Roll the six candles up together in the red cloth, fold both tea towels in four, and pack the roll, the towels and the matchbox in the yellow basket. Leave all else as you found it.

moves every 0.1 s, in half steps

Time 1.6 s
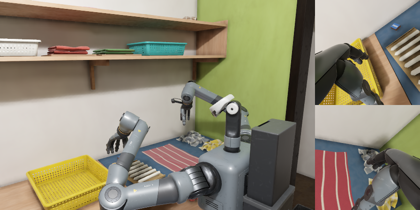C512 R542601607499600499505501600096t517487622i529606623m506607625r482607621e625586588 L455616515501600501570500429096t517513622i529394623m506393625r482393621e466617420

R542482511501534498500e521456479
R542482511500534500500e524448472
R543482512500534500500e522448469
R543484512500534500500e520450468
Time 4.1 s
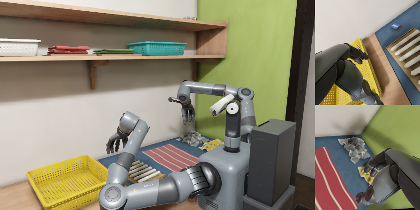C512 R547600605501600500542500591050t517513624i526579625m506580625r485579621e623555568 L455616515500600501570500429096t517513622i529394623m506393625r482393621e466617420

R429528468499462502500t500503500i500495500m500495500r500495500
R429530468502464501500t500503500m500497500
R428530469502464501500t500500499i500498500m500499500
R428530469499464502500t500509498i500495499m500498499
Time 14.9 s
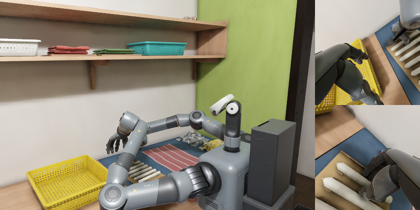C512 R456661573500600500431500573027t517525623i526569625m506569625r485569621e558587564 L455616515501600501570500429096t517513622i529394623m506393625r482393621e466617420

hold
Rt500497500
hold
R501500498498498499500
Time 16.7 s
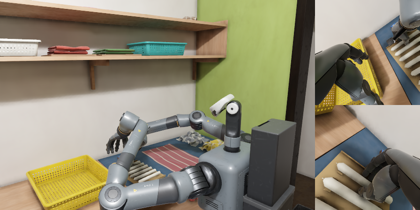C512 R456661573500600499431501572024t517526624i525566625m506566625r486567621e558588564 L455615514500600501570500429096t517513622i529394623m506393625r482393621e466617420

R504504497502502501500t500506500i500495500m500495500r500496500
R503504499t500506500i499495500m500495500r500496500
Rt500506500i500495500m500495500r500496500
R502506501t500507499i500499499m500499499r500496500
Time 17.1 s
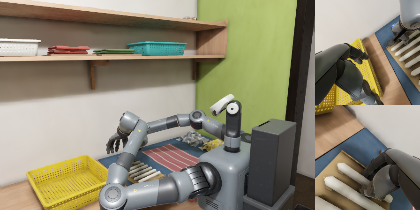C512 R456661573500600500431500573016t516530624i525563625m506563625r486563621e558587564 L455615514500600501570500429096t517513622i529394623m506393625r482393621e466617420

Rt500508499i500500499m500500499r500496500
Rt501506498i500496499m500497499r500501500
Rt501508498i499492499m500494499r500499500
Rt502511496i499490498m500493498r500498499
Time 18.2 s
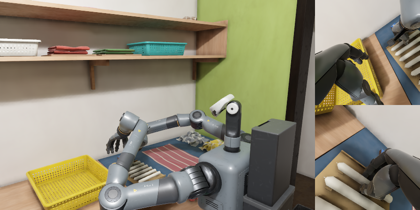C512 R456661573500600500431500573013t517532624i525561625m506562625r486562621e558587564 L455616514501600501570500429096t517513622i529394623m506393625r482393621e466617420

R502490501
R500482500
R500478500500500500500
R500478500
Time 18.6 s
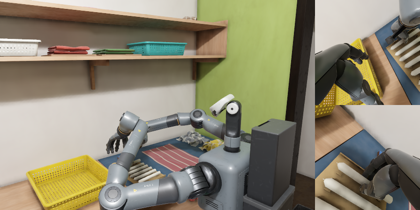C512 R456658573500600500431500573013t517532624i525561625m506562625r486561620e559586564 L455615514500600501570500429096t517513622i529394623m506393625r482393621e466617420

R500480500
R502480501
R502484501
R500490500
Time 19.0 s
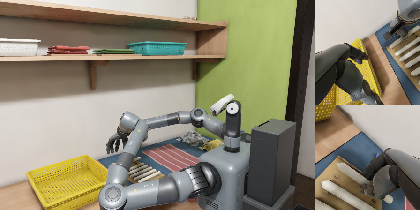C512 R456654573500600500431500573013t517532624i525561625m506562625r486561620e560584564 L455615515500600501570500429096t517513622i529394623m506393625r482393621e466617420

hold
R500498500
hold
hold
R512496507
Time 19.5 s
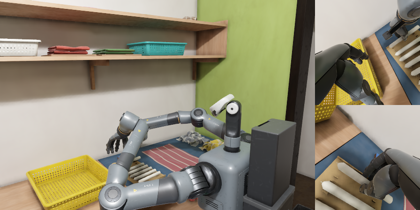C512 R456654573500600500431500573013t517532624i525561625m506562625r486561620e560584564 L455616514501600501570500429096t517513622i529394623m506393625r482393621e466617420

R528490515
R545484527500502500500
R556484535500504500500
R561488538
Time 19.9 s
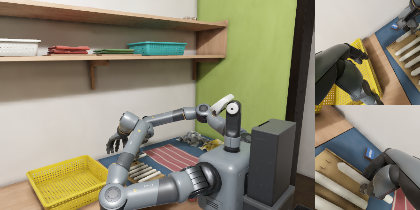C512 R467651579500600500433500574013t517532624i525561625m506562625r486561620e568579569 L455616514501600501570500429096t517513622i529394623m506393625r482393621e466617420

R561492538499502497500
R560496540499504497500
R560500540
R560502540500504500500t501512496
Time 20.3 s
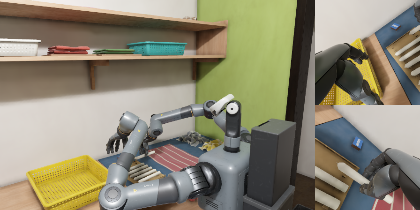C512 R480650588500600500434500575013t517532624i525561625m506562625r486561620e580575576 L455616515501600501570500429096t517513622i529394623m506393625r482393621e466617420

R562502541e554486518
R562502541500504500500e553486516
R560500540
R560500540499502497500
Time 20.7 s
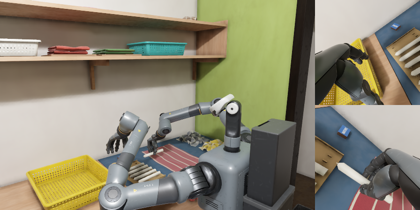C512 R492650596500600500436500577013t516532624i525561625m506561625r486561620e592572580 L455615514501600501570500429096t517513622i529394623m506393625r482393621e466617420

R560502540499504497500
R560504540
R560502540500504500500
R562504541
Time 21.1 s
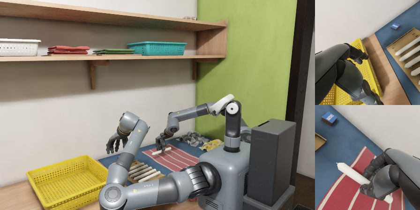C512 R507651606500600500438500579013t516532624i525561625m506561625r486561620e605573583 L455616515501600501570500429096t517513622i529394623m506393625r482393621e466617420

R560508540500502500500
R557520538500502500500e545506504
R550530534
R537530527
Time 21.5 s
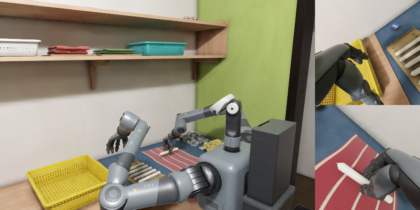C512 R518656613500600500439500579013t516532624i525561625m506561625r486561620e615575584 L455615515501600501570500429096t517513622i529394623m506393625r482393621e466617420

R526526519
R513512509
R504504502
hold
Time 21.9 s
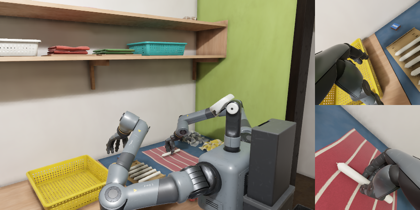C512 R521659615500600500439500579013t516532624i525561625m506561625r486561620e618576585 L455616515501600501570500429096t517513622i529394623m506393625r482393621e466617420

hold
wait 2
R500500500
R500504500
R500506500
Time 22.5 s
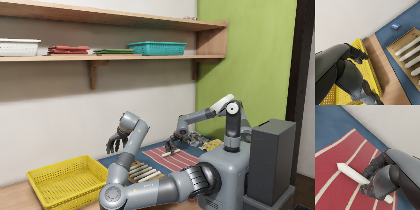C512 R521659615500600500439500579013t516532624i525561625m506561625r486561620e618576585 L455616514500600501570500429096t517513622i529394623m506393625r482393621e466617420

R500506500
R500506500
R500506500
R500504500
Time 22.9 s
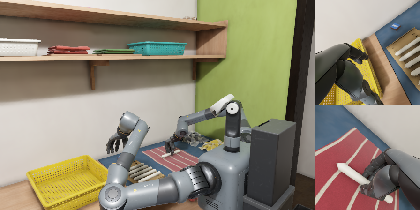C512 R521661615500600500439500579013t516532624i525561625m506561625r486561620e617577585 L455616515500600501570500429096t517513622i529394623m506393625r482393621e466617420

R500504500
R500506500
R500506500
R502506501
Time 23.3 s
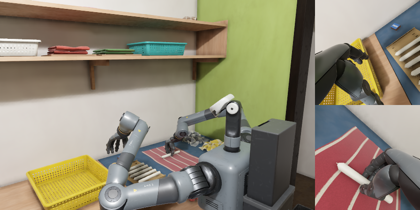C512 R521662615500600500439500579013t516532624i525561625m506561625r486561620e617577585 L455616515500600501570500429096t517513622i529394623m506393625r482393621e466617420

R502506501
R500506500
R500500500
hold
hold
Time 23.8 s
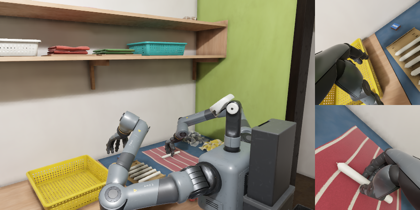C512 R521662615500600500439500579013t516532624i525561625m506561625r486561620e617577585 L455615514500600501570500429096t517513622i529394623m506393625r482393621e466617420

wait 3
Rt502513497i499493498
R501498498500502500500t501511497i500495498m500497499r500501500
Rt501504499i500500499m500501499r500503500
Rt501496500i501505500m500505500r499506500
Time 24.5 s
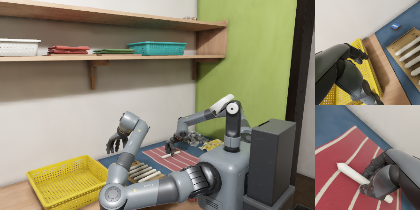C512 R521662615500600500440500580013t516532624i525561625m506562625r486562621e617577585 L455616515500600501570500429096t517513622i529394623m506393625r482393621e466617420

Rt501494500i501506500m500506500r499506500
Rt500493500i501506500m500505500
Rt500496500i500503500m500502500
Rt500499500
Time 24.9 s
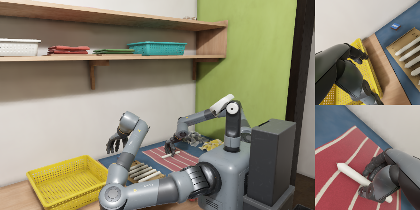C512 R521662615500600500440500580027t517525624i525569625m506568625r486568621e617577585 L455616515500600501570500429096t517513622i529394623m506393625r482393621e466617420

hold
hold
R500484500
R498466499
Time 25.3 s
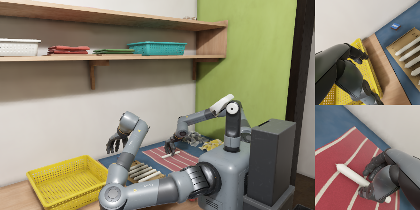C512 R521660615500600500440500580026t517525624i525569625m506568625r485568621e617577585 L455616515501600500570500429096t517513622i529394623m506393625r482393621e466617420

R492448493
R484442487500498500500
R467458473
R450480459500498500500
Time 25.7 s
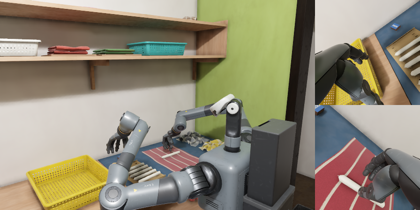C512 R515650611500600500439500579026t517525624i525569625m506568625r485568621e617574584 L455615515500600501570500429096t517513622i529394623m506393625r482393621e466617420

R442496452500496500500
R442500452e443488492
R444500453500498500500e442488489
R445498451500496500500e443492487
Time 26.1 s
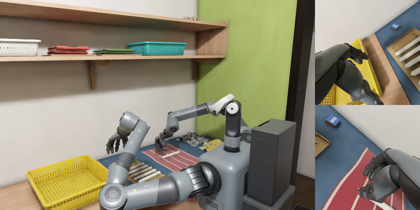C512 R503650600500600500437500578026t517525624i525569625m506568625r485568621e604572582 L455615514500600500570500429096t517513622i529394623m506393625r482393621e466617420

R443498450
R443498450502496501500
R442498452
R444498453500498500500
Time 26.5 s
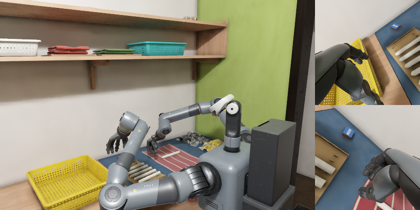C512 R490650590501600500435500576026t517525624i525569625m506568625r485568621e592572579 L455616514500600500570500429096t517513622i529394623m506393625r482393621e466617420

R445500451499496502500
R445500451
R444498453500498500500
R442498452500496500500
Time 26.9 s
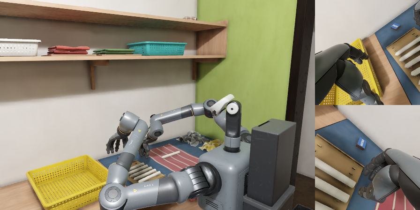C512 R477649579500600500434500575026t517525624i525569625m506568625r485568621e580573574 L455615515500600500570500429096t517513622i529394623m506393625r482393621e466617420

R445500451
R445502451500498500500e448508467
R447510455500498500500e449512465
R451520460501496503500
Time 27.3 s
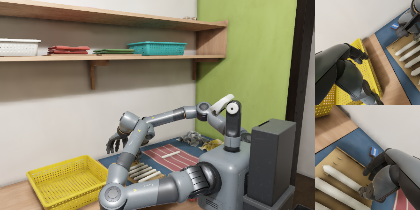C512 R466651569501600500432501573026t517525624i525569625m506568625r485568621e568576567 L455616514500600501570500429096t517513622i529394623m506393625r482393621e466617420

R466530475
R483532489
R496520498500500500500
R500506500
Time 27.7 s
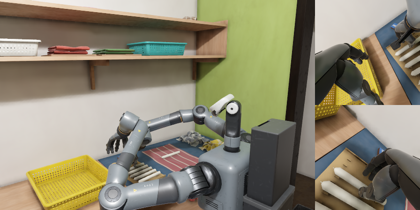C512 R462656566500600500431500573026t517525624i525569625m506568625r485568621e563580565 L455616515500600500570500429096t517513622i529394623m506393625r482393621e466617420

hold
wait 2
R500502500
R500504500
R500506500
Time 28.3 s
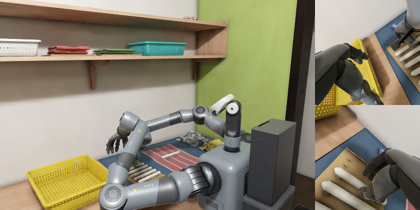C512 R462657566500600500431500573026t517525624i525569625m506568625r485568621e563580565 L455616515500600501570500429096t517513622i529394623m506393625r482393621e466617420

R499508502
R499510502
R500510500
R502510501
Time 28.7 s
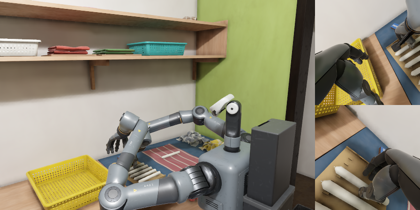C512 R462659567500600500431500573026t517525624i525569625m506568625r485568621e562581565 L455616515501600501570500429096t517513622i529394623m506393625r482393621e466617420

R502510501
R500510500
R500510500
R500508500
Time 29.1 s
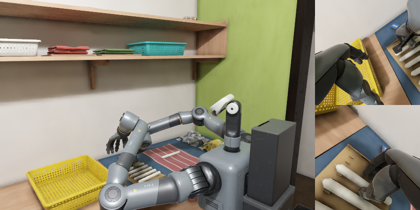C512 R462661567500600500431500573026t517525624i525569625m506568625r485568621e562582565 L455616515500600501570500429096t517513622i529394623m506393625r482393621e466617420

R501506498
hold
hold
hold
R501502498t500505500i499494500m500495500r500496500
